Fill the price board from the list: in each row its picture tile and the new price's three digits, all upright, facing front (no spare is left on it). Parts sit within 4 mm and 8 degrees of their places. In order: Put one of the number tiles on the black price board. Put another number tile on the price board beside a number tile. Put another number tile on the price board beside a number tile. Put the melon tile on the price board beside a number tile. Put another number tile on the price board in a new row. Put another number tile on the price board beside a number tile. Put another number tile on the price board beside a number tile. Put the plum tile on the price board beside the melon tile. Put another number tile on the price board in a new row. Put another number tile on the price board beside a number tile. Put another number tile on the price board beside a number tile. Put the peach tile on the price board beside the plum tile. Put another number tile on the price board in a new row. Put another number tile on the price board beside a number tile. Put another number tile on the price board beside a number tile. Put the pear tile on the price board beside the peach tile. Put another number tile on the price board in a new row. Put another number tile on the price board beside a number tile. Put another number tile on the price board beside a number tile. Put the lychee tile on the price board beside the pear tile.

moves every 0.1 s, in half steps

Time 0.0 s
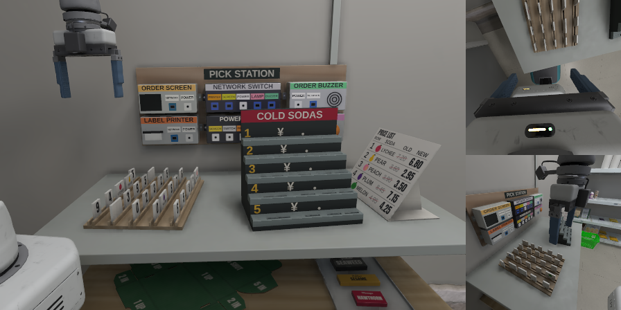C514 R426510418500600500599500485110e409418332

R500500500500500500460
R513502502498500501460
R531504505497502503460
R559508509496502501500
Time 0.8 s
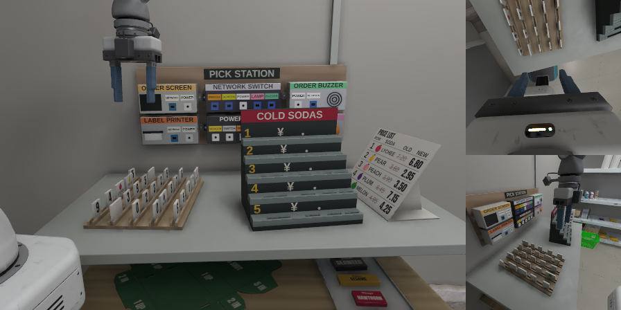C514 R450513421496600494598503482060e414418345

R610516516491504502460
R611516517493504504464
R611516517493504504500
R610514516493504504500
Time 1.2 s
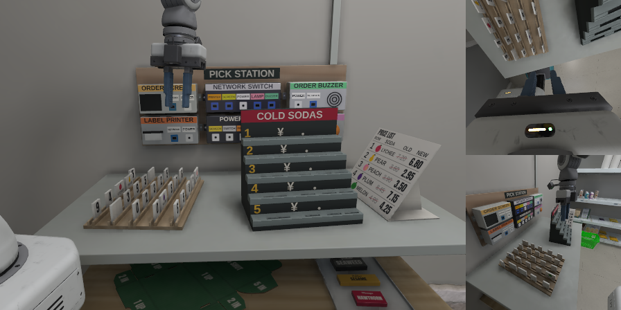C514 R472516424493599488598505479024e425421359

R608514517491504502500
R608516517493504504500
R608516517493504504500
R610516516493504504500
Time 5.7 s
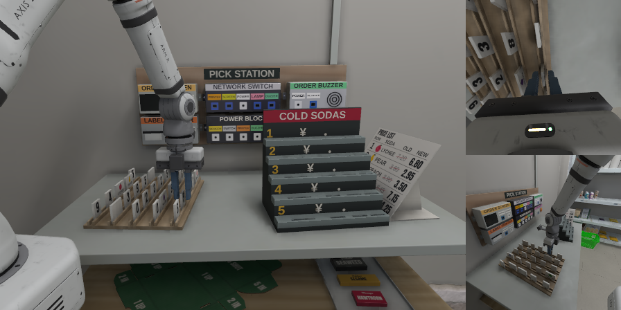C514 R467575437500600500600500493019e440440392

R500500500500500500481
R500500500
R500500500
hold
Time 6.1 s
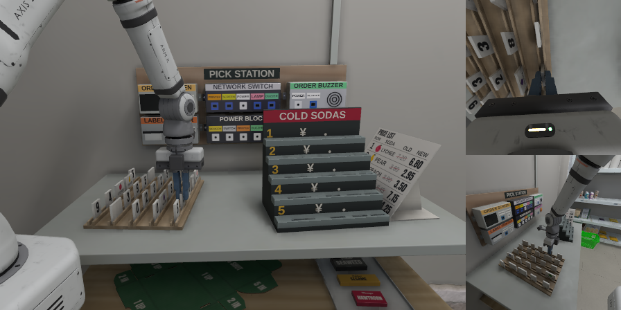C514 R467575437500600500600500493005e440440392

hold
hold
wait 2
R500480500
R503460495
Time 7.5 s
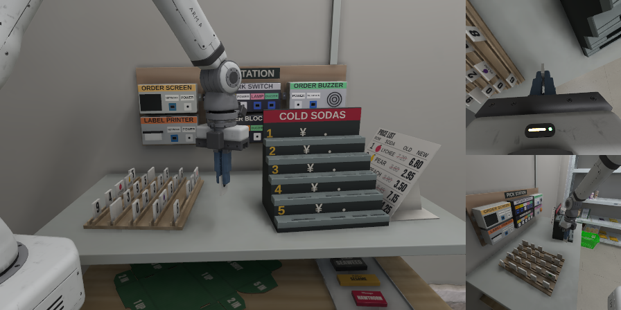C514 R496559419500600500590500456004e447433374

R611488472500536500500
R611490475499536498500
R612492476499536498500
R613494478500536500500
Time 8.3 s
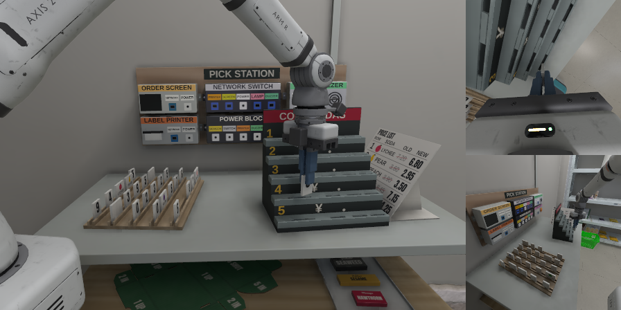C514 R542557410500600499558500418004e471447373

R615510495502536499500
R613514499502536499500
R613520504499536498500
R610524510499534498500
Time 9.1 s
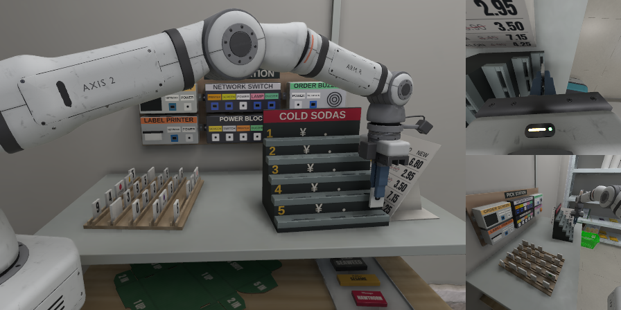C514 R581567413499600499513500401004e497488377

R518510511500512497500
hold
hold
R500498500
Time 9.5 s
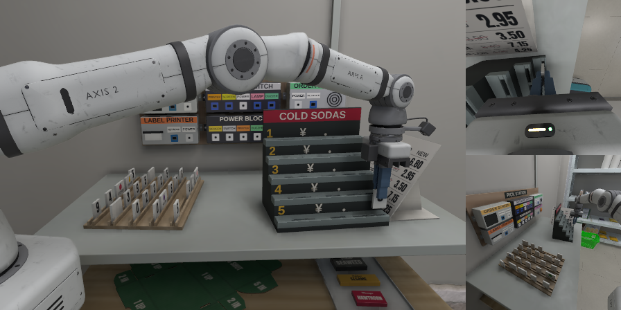C514 R582567414501600499510499401004e498494378

hold
hold
R499504498
R499510498
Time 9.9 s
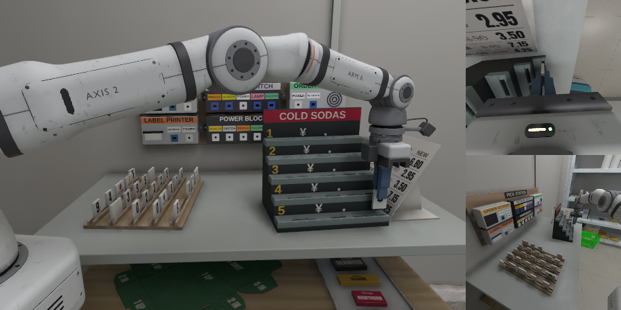C514 R582568414500600499510499401004e498494378

R499512498
R499512498
R500510500
R500510500
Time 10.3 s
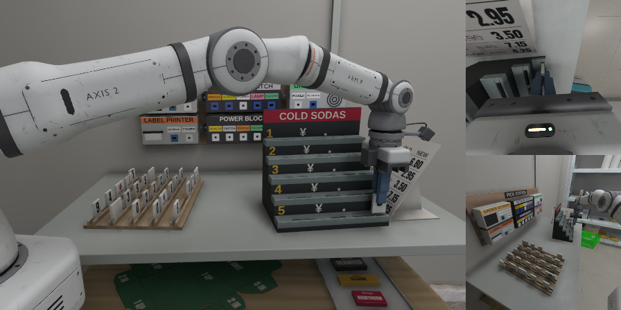C514 R582570414500600499510499401004e498494378

R500516500
R500522500
R500524500
R500518500
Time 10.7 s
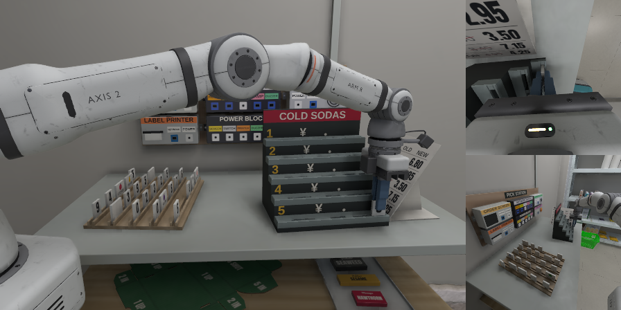C514 R582575414500600499510499401004e499496378

R500510500
hold
hold
R500502500498500501515
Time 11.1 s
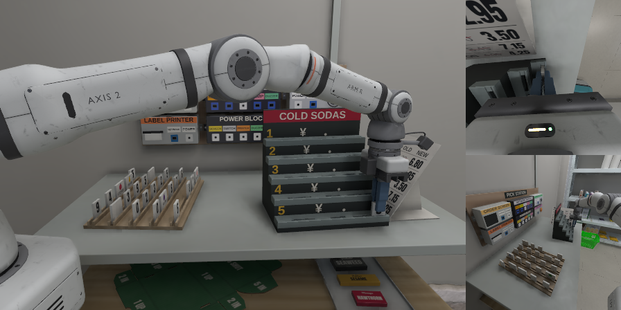C514 R582575414500600499510499401004e499497378

hold
R500502500500500500500
hold
hold
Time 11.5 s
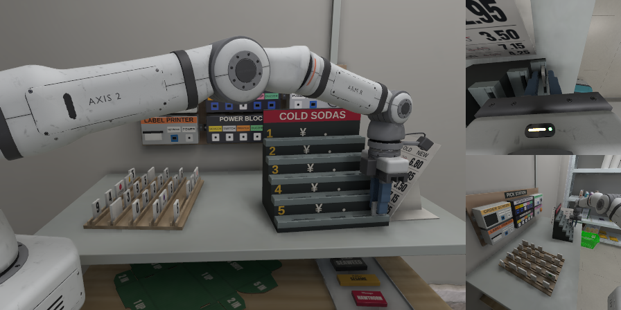C514 R582576414500600499510499401019e499497378

hold
R502488499
R500468500
R492448494500496500500
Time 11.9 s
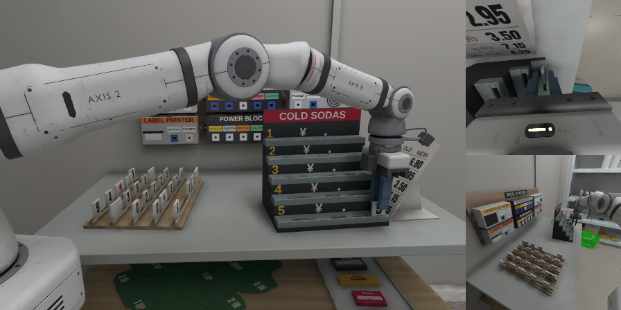C514 R582572414500600499510499401019e499496378

R478438487500490500500
R456440486500482500500
R425446491500476500500
R401456502500472500500
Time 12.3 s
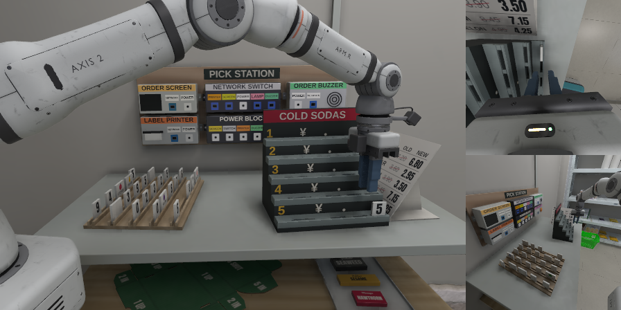C514 R571560412501600499524499403019e492476376

R390464509500470500500
R387476514498470501500
R387482517500470503500
R385486518500470503500
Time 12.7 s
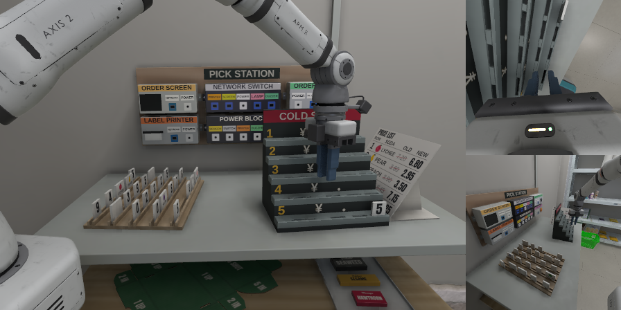C514 R549555415501600500544499410019e478455375

R385490518500470500500
R387494520500470500500
R387494522498470501500
R387496522500470503500
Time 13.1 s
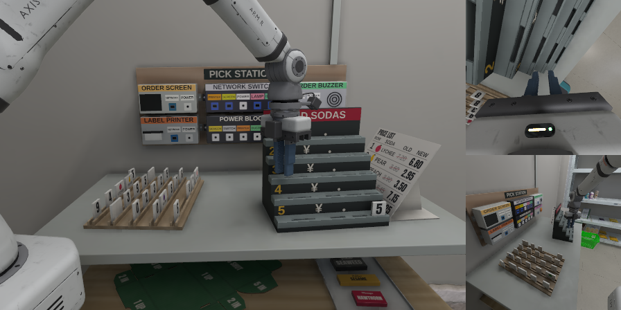C514 R525554420501600499562499421019e464443376

R388498524501470502500
R388502524500468500500
R388502524498468501500
R388506524498470501500
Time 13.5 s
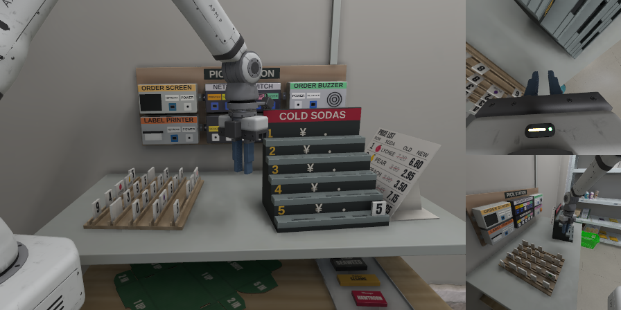C514 R503554425501600499578499437019e452436376

R388506524501470502500
R388508524501470502500
R386510525501470502500
R386514525498470501500
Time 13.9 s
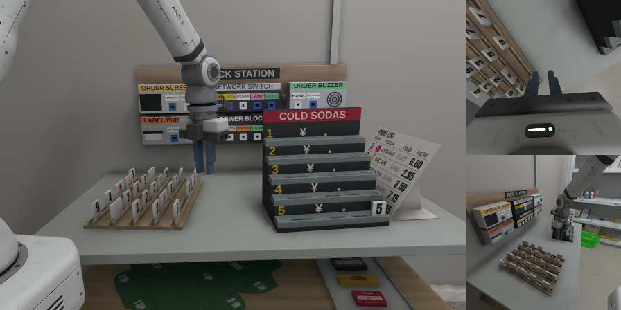C514 R480556430501600500589499455019e441432377

R389516525500470500500
R389518525500470500500
R391522524501470502500
R395528523500470503500
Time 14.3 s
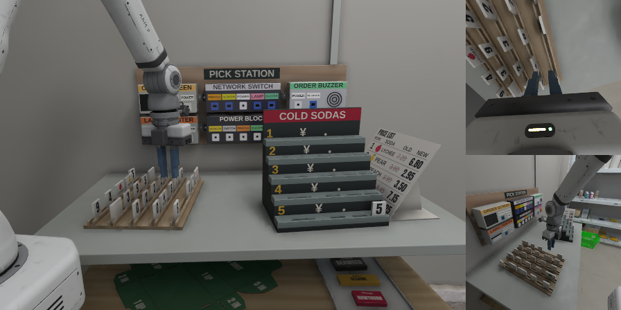C514 R457560435501600500597499475019e432431381

R404532521500470503500
R424532516500472500500
R448526511500478500500
R470518505501486502500
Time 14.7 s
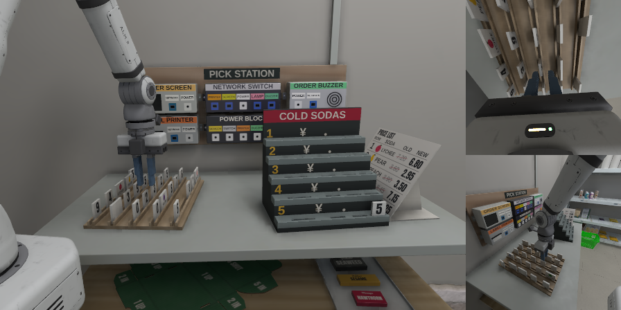C514 R443566438501600499600499492019e426432386

R489508502501494502500
R497502500
hold
hold
R501518502
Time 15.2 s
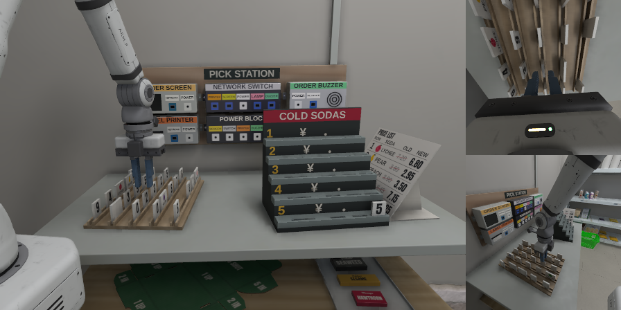C514 R443567439501600500600499494019e425433387

R500536503
R500542503
R500532500
R500520500
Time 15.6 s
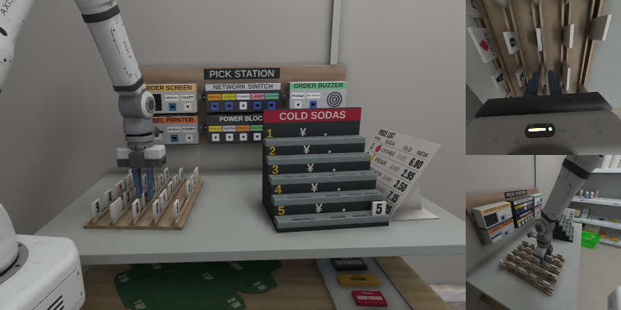C514 R443575439500600500600500494019e427436392

R500510500
R501504502
hold
R500500500500500500481
hold
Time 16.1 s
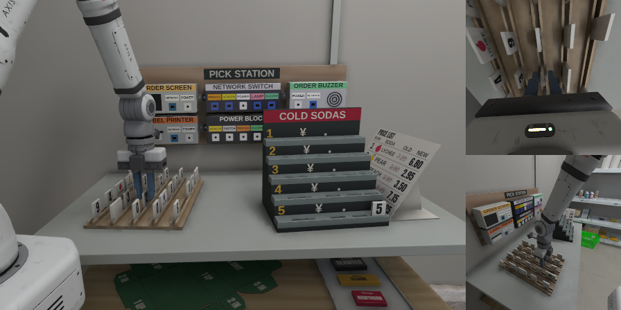C514 R443576439500600500600500494019e427437393

hold
hold
hold
hold
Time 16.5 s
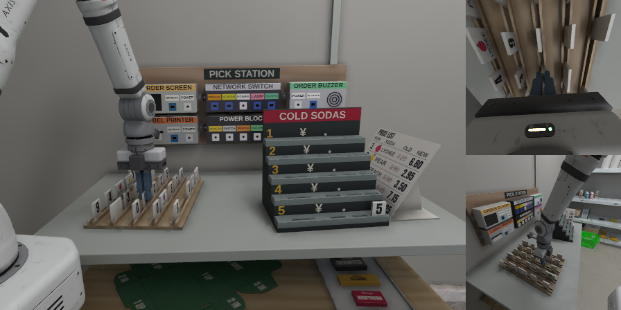C514 R443576439500600500600500494004e427437393

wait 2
R502480499
R502458499
R512438495
R525430489
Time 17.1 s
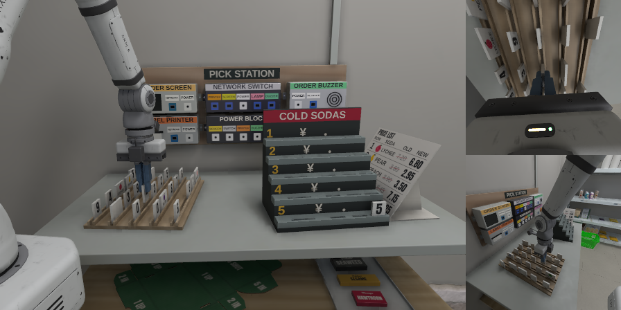C514 R443569439501600500600499494004e426433388

R552432481
R577438472500502500500
R593454466500508500500
R599466464500516500500
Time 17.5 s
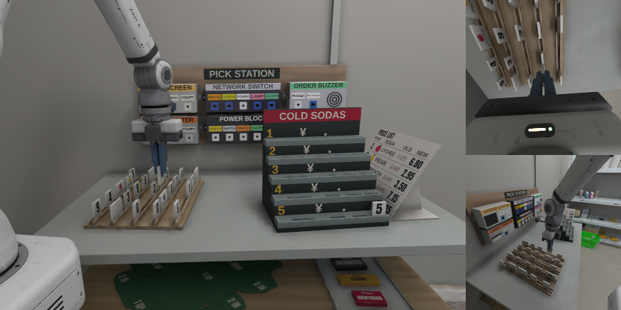C514 R457556434500600500600500491004e429428377

R603476466499526498500
R606482466499532498500
R606488466499536498500
R606492466500536500500
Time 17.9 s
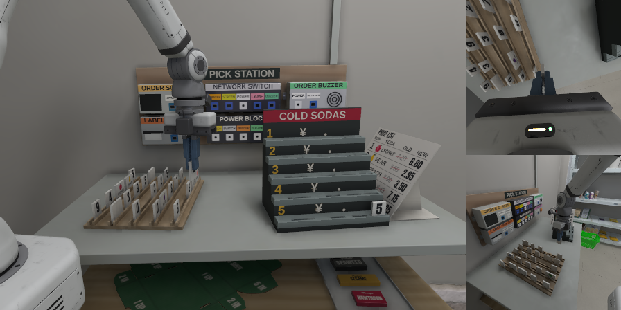C514 R478552426500600500596500471004e437429373

R605496469500536500500
R605500469499536498500
R607502470499536498500
R608504469499536498500
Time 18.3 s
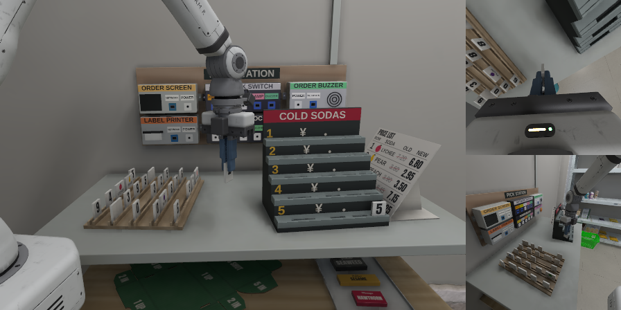C514 R499552420500600500585500448004e448432372

R608506472500536500500
R607510473500534500500
R607512473499534498500
R608514474499536498500
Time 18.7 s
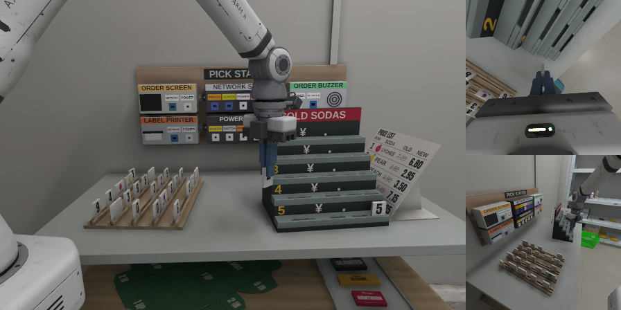C514 R521554414500600499570500429004e460439372

R608516477500536497500
R606518481502536499500
R606522484500536500500
R607526488500536500500
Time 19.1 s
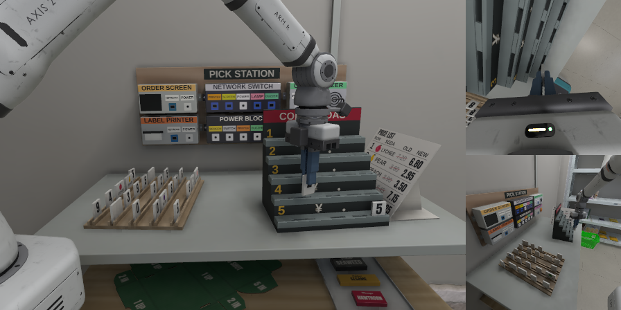C514 R543557409499600500549500413004e474449372

R607530494499534498500
R605532501500534497500
R593536512500536497500
R578540519500534500500
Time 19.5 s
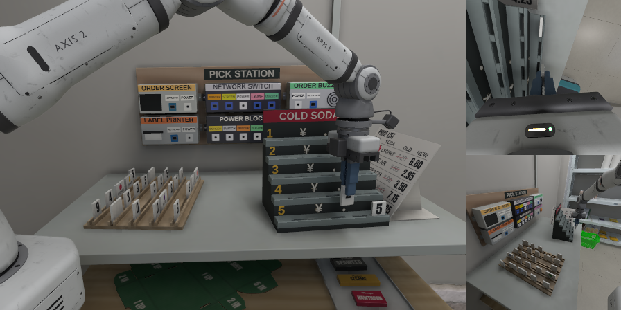C514 R564564409500600499526499404004e487466374

R552532523500528500500
R531524520502522499500
R512510514500514497500
hold
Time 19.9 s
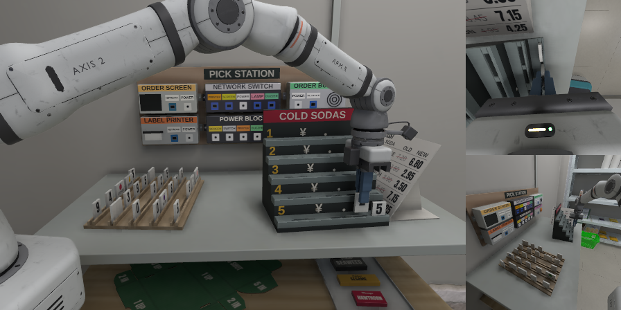C514 R572569413500600499510499401004e493478377

hold
R500498500
hold
hold
R500506500
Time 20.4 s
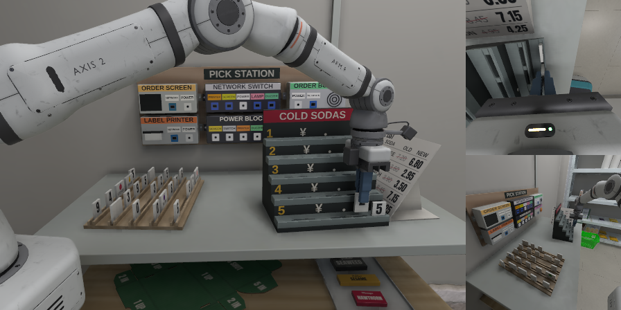C514 R572569413500600499510499400004e493478377

R499512498
R499520498
R500522500
R500522500
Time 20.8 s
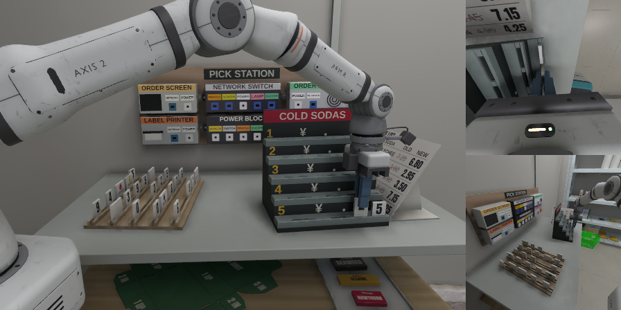C514 R572572413500600499510499401004e493479377

R500522500
hold
R500504500
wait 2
R500500500500500500515
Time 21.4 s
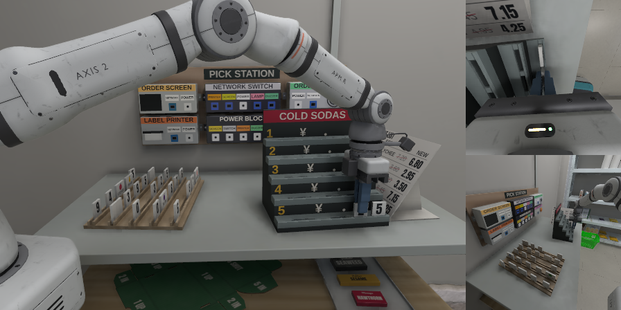C514 R572575413500600499510499401004e494481378

hold
hold
hold
hold
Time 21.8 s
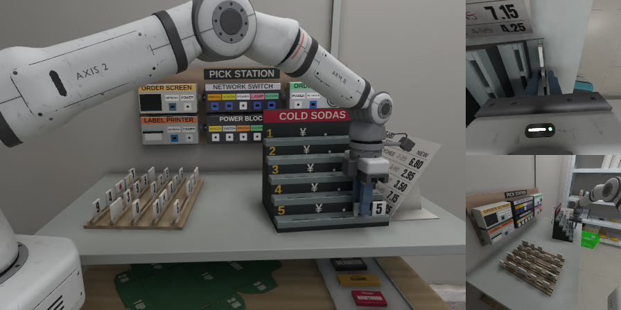C514 R572575413500600499510499401019e494481378

hold
R499488498
R499466498
R490452495500496500500
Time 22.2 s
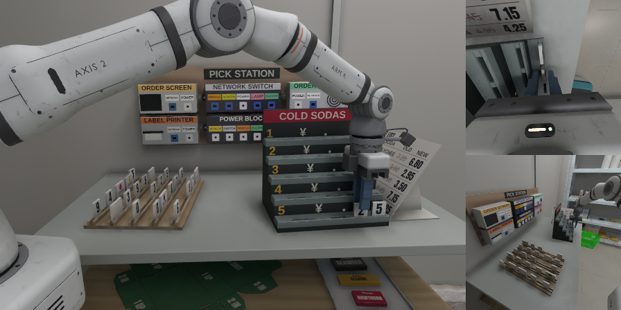C514 R571571413500600499510499401019e493479377

R475452490500490500500
R448460487500484500500
R419466489500478500500
R396474493500474500500
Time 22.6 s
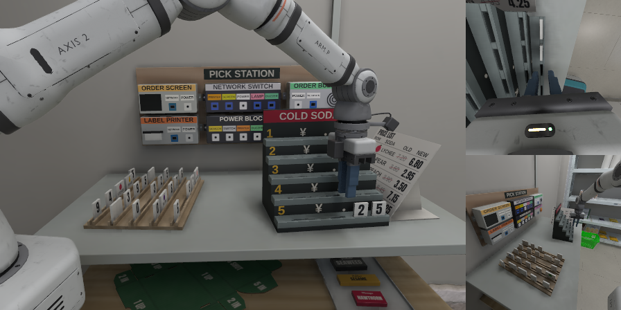C514 R559564411501600499522499403019e486465375

R387482498500472500500
R385488503498472501500
R385492505500472503500
R385494508500472503500
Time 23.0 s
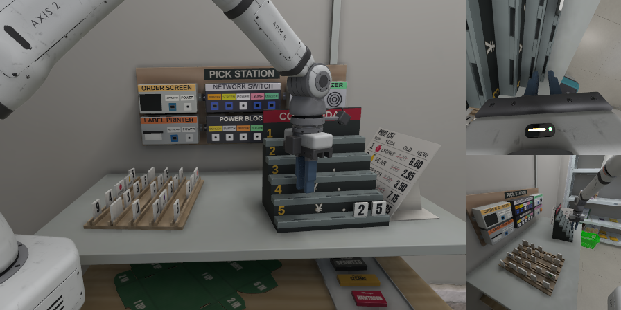C514 R536561412500600499541499409019e472449374

R385496508500472500500
R385496508500472500500
R385498511500470500500
R386500512500472503500
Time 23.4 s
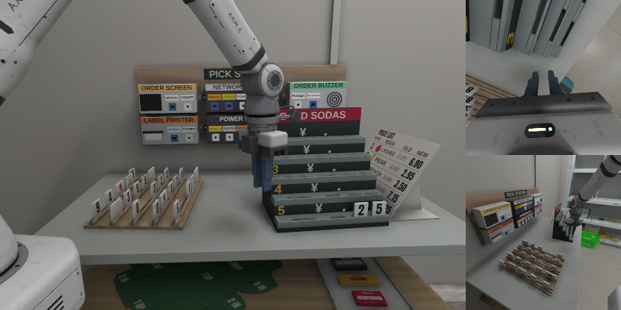C514 R512561414501600500559499419019e459439374

R384502514500472503500
R384502514498472501500
R386502515500472500500
R387502517500472500500
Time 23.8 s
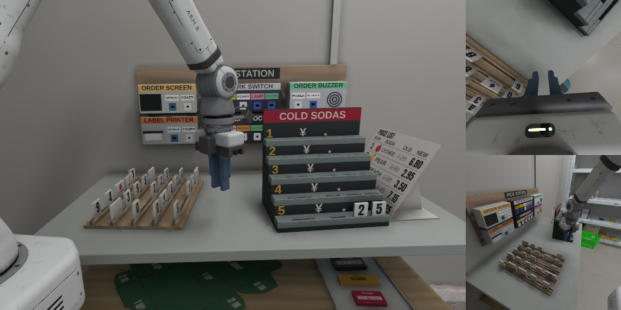C514 R489561417501600499574499432019e447433374

R385504518501472502500
R385504521500472503500
R385506521500472503500
R388506524500472500500
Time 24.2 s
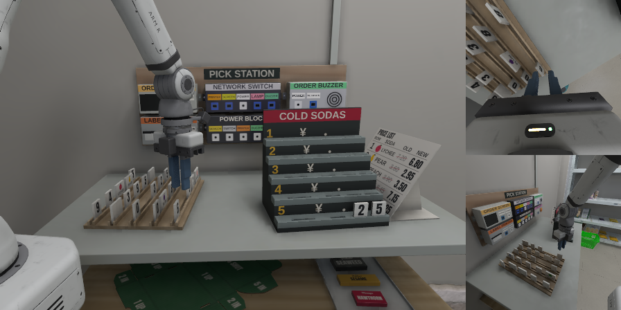C514 R466562421501600499586499448019e436429375

R388506524500472500500
R389506528501472502500
R388508530500472503500
R389510534501472502500
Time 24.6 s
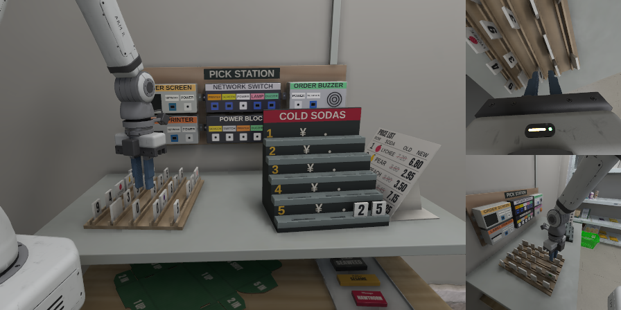C514 R443564427501600499594499466019e426428378

R390512538501472502500
R397512543501472502500
R409512548498472501500
R428510545498474501500
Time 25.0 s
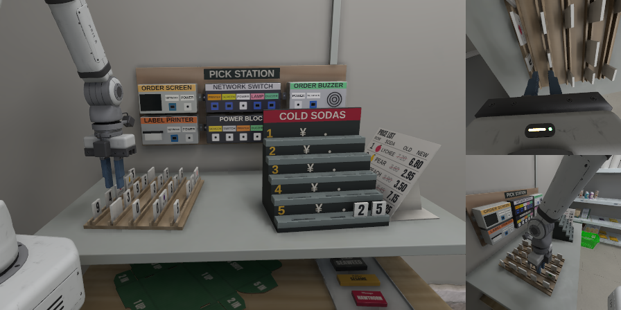C514 R424566436501600499599499486019e417430384

R449508536501478502500
R472504522501486502500
hold
hold
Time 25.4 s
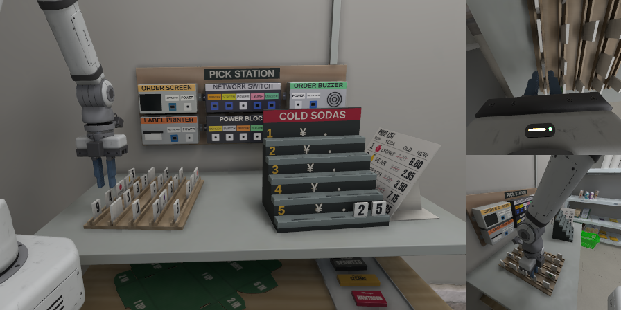C514 R418567440501600500600499494019e413432388

hold
hold
R500518503
R501536504
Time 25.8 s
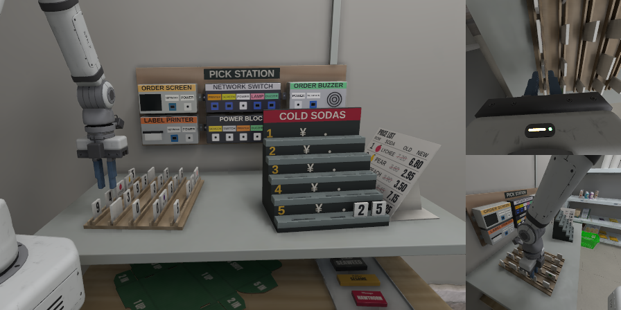C514 R418569440500600500600500494019e414432388

R501542504
R501532502
R500518497
R500510500
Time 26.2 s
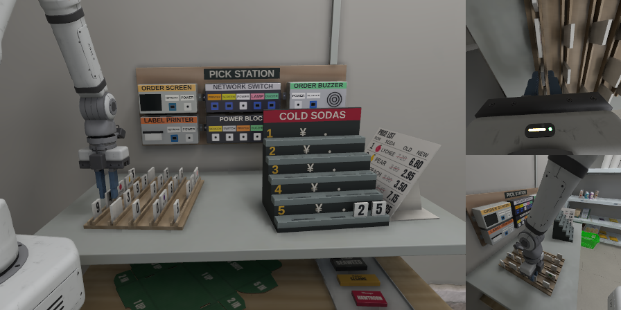C514 R419575440500600500600500494019e414436394

R500504500
hold
hold
R500500500500502500481
R500500500
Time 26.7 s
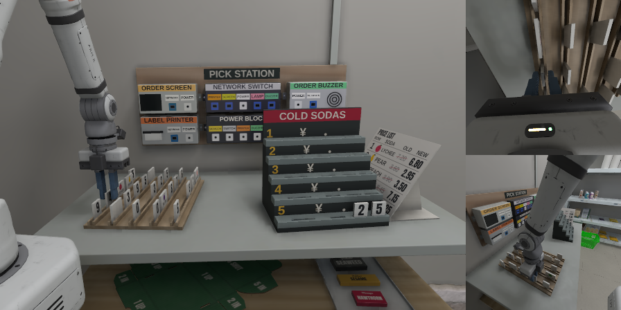C514 R419576440500600500600500493014e414436394

hold
hold
hold
hold
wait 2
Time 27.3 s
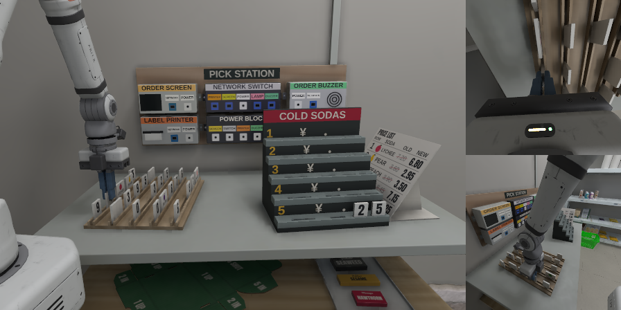C514 R419576440500600500600500493004e414436394

R500480500
R502458496
R511436482500506500500
R523426466500516500500
